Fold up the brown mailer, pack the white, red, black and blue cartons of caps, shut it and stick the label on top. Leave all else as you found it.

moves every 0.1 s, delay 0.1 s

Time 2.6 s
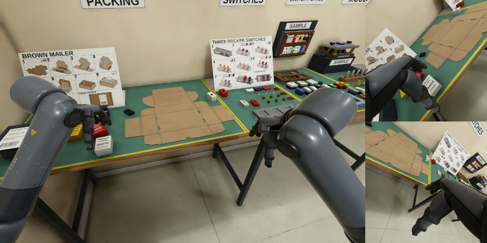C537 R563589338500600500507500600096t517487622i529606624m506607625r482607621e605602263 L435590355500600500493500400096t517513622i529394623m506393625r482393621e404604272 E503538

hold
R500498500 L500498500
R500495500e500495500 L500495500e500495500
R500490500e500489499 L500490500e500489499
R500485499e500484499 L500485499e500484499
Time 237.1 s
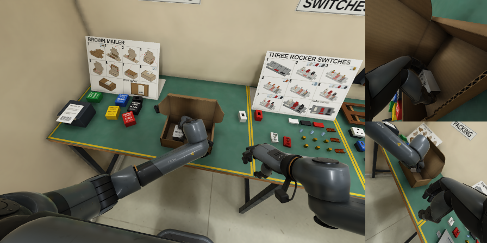C551 R562632308496600507461492592032t517522624i526571624m506571625r485572621e631542229 L505666364460591508479499402065t517492624i527411625m506411625r487458557e446615283 E510552

hold
hold
L500500501500500500500
hold
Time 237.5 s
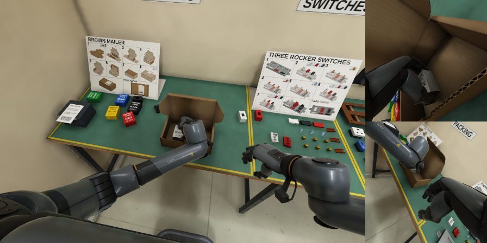C551 R562632308496600507461492592032t517522624i526571624m506571625r485572621e631542229 L505666364460591508479500402065t516492624i527411625m506411625r487458557e446615283 E510552

L500501500
hold
L500500500
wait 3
Lr500499500
Lt500495500i500502500m500503500
Lt500501500i500499500m500499500r500501500
Lr500501500
Lt500501500i500498500m500498500
Lt500502500i500498500m500498500
Lt500503500i500497500m500496500
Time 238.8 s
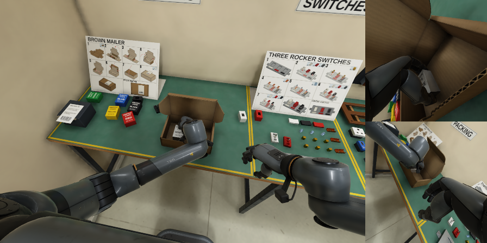C551 R562632308496600507461492592032t517522624i526571624m506571625r485572621e631542229 L505666364460591508479500402069t516494624i528409625m506409625r487458557e446615283 E510552

Lt500504500i500497500m500496500
Li500499500
Lt500501500i500501500
hold
L500499500
L499498499
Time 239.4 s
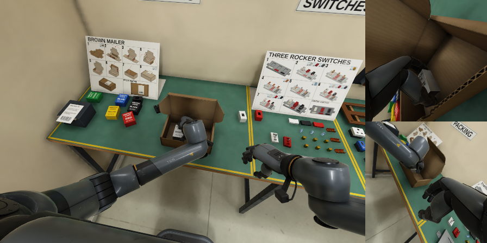C552 R562632308496600507461492592032t517522624i526571624m506571625r485572621e631542229 L505666364460591508479500402075t516498624i528407625m506405625r487458557e446615283 E510552

L498489498
L498478497t500502500m500501500r500500502
L498468493
L496463488
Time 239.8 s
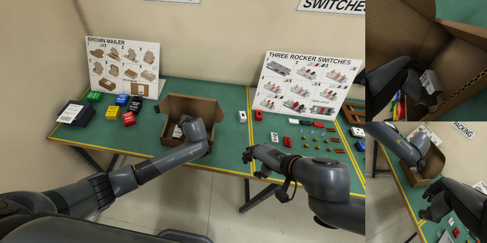C552 R562632308496600507461492592032t517522624i526571624m506571625r485572621e631542229 L504661363461591508479500402076t516498624i528407625m506405625r487458557e445615282 E510552

L489464484499502499500r500501504
L479470483498506498500t501500500r500501505
L465480487497510497500i500499500r500501505e460499485
L455488492495513495500r500500504e450494482
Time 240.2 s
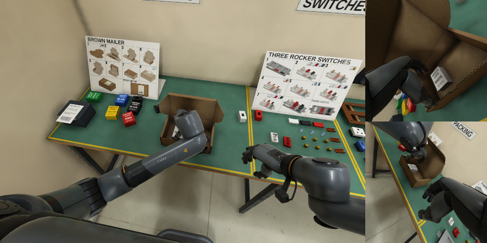C552 R562632308496600507461492592032t517522624i526571624m506571625r485572621e631542229 L499646357463592509475499403077t516500624i528407625m506406625r487459562e438616279 E510552

L450491496495515495500r500500503
L449493499495516494500
L451495506495517494500
L454497515495517494500r500500501
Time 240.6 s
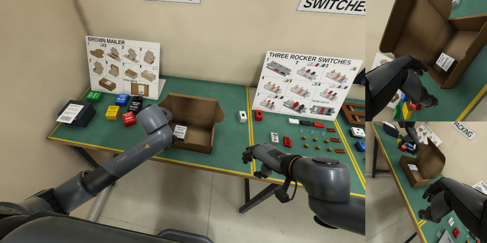C552 R562632308496600507461492592032t517522624i526571624m506571625r485572621e631542229 L479642355472595510454495411077t517500624i528407625m506406625r487459566e416612270 E510552

L458500524495516494500
L461503532495516494500
L462504536495516494500
L462504537495516493500
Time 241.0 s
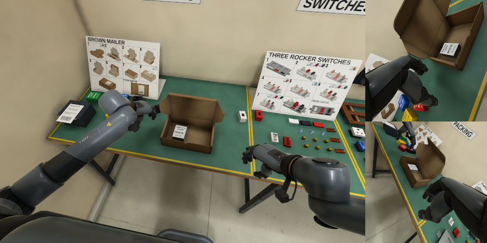C551 R562632308496600507461492592032t517522624i526571624m506571625r485572621e631542229 L461642365482598508433494426077t517500624i528407625m506406625r487459567e402602271 E510552

L462504537495517493500
L463504537495517493500
L465504535495516494500
L468504532496515494500
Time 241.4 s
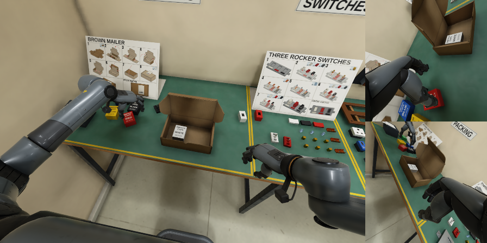C551 R562632308496600507461492592032t517522624i526571624m506571625r485572621e631542229 L445644381493600504416496445077t517500624i528406625m506406625r487459567e401592284 E510552

L474504526497512495500
L486502514498507497500
hold
hold
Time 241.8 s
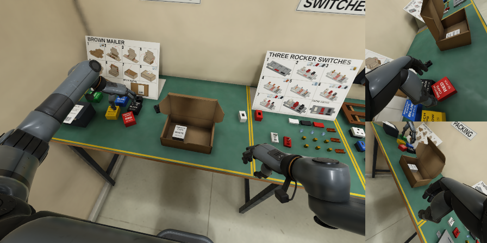C552 R562632308496600507461492592032t517522624i526571624m506571625r485572621e631542228 L435645392501600499408501461077t517500624i528406625m506406625r487459567e409586298 E510552

hold
hold
hold
L500501501
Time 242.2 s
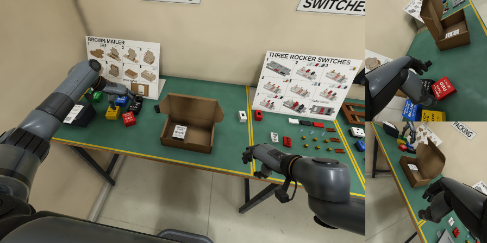C551 R562632308496600507461492592032t517522624i526571624m506571625r485572621e631542229 L434645392501600499408500461077t517500624i528406625m506406625r487459567e409586299 E510552

hold
L500500500
hold
hold
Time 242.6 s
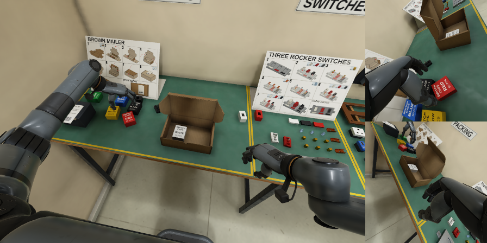C551 R562632308496600507461492592032t517522624i526571624m506571625r485572621e631542229 L434646393501600499408500461077t517500624i528406625m506406625r487459567e409586299 E510552

L502512494t500496500i500503500m500504500
L504523488i500504500m500505500
L505527486t500499500i500501500m500500499
L504525489t500495500i500502500m500502499r500500499
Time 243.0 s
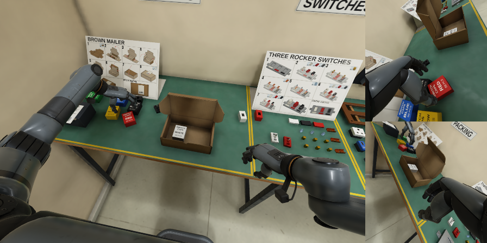C552 R562632308496600507461492592032t517522624i526571624m506571625r485572621e631542229 L435652389501600499408500461071t517497624i528409625m506410625r487459567e409590296 E510552

L503524492t500499500m500501500r500501500
L502523496t500497500m500502500
L500522498t500501500
L500520499
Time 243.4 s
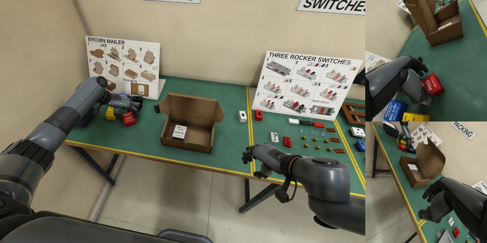C551 R562632308496600507461492592032t517522624i526571624m506571625r485572621e631542229 L437661387501600499408500461068t517495624i527411625m506410624r487460567e411593295 E510552

L500512500r500499500
hold
L500500500
hold
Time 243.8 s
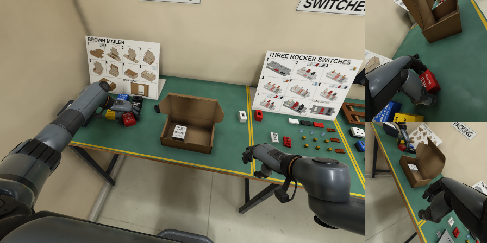C552 R562632308496600507461492592032t517522624i526571624m506571625r485572621e631542229 L437667386501600499408500461068t517495624i527411625m506411624r487459567e413594296 E510552

hold
hold
L500499500
L500498500
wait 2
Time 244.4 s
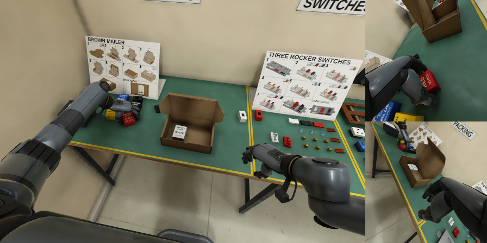C552 R562632308496600507461492592032t517522624i526571624m506571625r485572621e631542229 L436666386501600499408500461068t517495624i527411625m506411624r487459567e413594296 E510552

hold
Lt500496500i500505500m500505501
hold
Lt500496500i500505500m500505500
Lt500496500i500505500m500505500
Lt500496500i500505500m500505500
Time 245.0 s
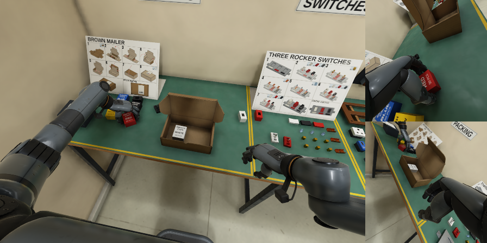C552 R562632308496600507461492592032t517522624i526571624m506571625r485572621e631542229 L436666386501600499408500461059t517491624i527416625m506416625r487459567e413594296 E510552

Lt500496500i500505500m500505500
Lt500496500i500505500m500505500
Lt500499500i500501500m500501500
Lt500495500i500501500m500502500r500500499
Lt500490500i500503500m500503499r500500497
Lt500489499i500504499m500504498
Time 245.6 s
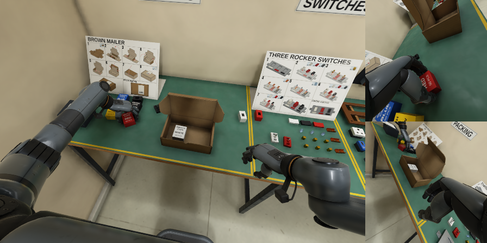C552 R562632308496600507461492592032t517522624i526571624m506571625r485572621e631542229 L437666386501600499408500461052t517489624i527420625m506421625r487459567e413594296 E510552

Lt501489498i500506499m500506498r500500497
Lt501489499r500500497
Lr500500497
Lr500500497
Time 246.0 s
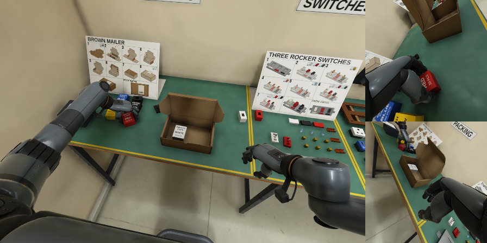C552 R562632308496600507461492592032t517522624i526571624m506571625r485572621e631542229 L437666386501600499408500461050t517488623i526421624m506421624r487459562e413594296 E510552

L500490500
L500472500r500499497
L502460498500498500500
L507458493500496501500
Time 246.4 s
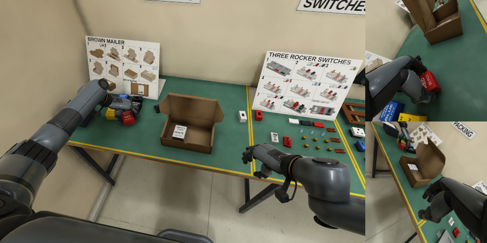C552 R562632308496600507461492592032t517522624i526571624m506571625r485572621e631542228 L437661386501600499408500461050t517487624i526421624m506421624r487459559e410593294 E510552

L514462487500493501500r500499498
L523468480500490500500
L530478473500488499500
L535487468500486499500
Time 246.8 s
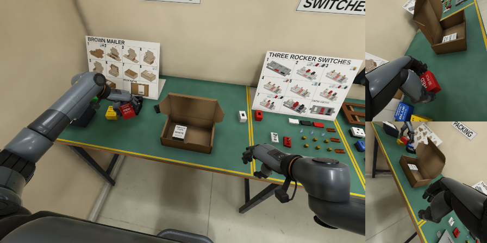C552 R562632308496600507461492592032t517522624i526571624m506571625r485572621e631542229 L443645381500600500412499452050t517487624i526421624m506421624r486458557e401592286 E510552

L539494466500486500500
L541498465500486500500
L541499466500486500500
L542500468499486500500
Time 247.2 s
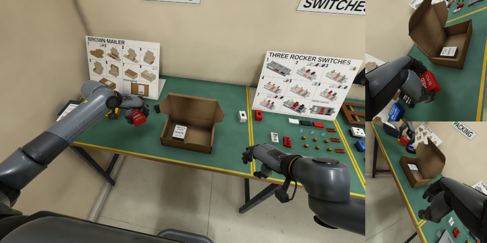C551 R562632308496600507461492592032t517522624i526571624m506571625r485572621e631542229 L459641366500600500424500435050t517487624i526421624m506421624r486458556e398596273 E510552

L544500475499485500500
L547501485500485500500
L550503493500486500500
L553504498500486500500
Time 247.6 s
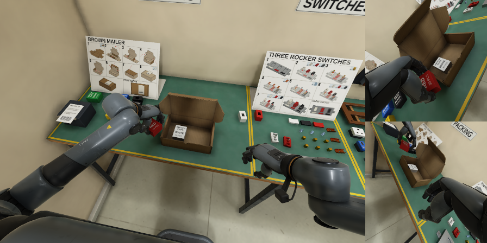C551 R562632308496600507461492592032t517522624i526571624m506571625r485572621e631542229 L477641355500600499440499420050t517487624i526421624m506421624r486458556e405605269 E510552

L554505500500486500500
L554505500501486500500
L553504500501486500500
L551504501500486500500
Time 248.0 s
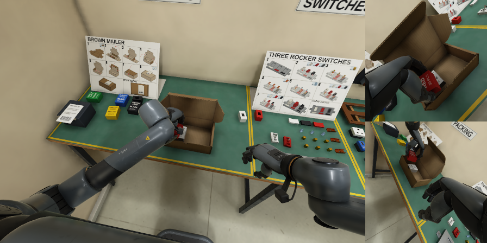C552 R562632308496600507461492592032t517522624i526571624m506571625r485572621e631542229 L500643354500600499459499409050t517487624i526421624m506421624r486458556e424614274 E510552

L546508504500488500500
L537513507500491500500
L525520511501494500500
L513526513501497500500
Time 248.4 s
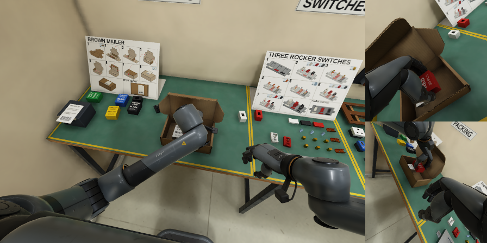C552 R562632308496600507461492592032t517522624i526571624m506571625r485572621e631542229 L520647356500600499476499403050t517487624i526421624m506421624r486458556e443616280 E510552

L505530511
L501532508500500499500e501499502
L500529505e495496507
L500524503e494496508
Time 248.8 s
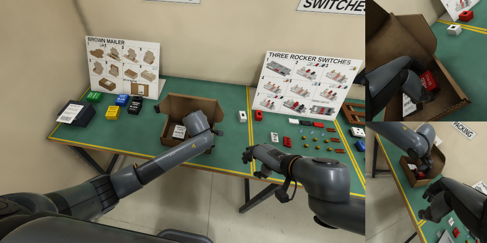C552 R562632308496600507461492592032t517522624i526571624m506571625r485572621e631542229 L524659360500600499478499402050t517487624i526421624m506421624r486458556e448616281 E510552

L499516501
L499507500
hold
hold
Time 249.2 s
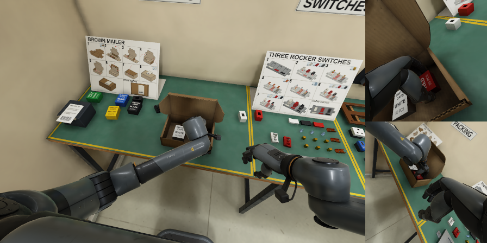C551 R562632309496600507461492592032t517522624i526571624m506571625r485572621e631542229 L525666362500600500478500402050t517488624i526421624m506421624r486458556e446615284 E510552

hold
L500500501
hold
hold
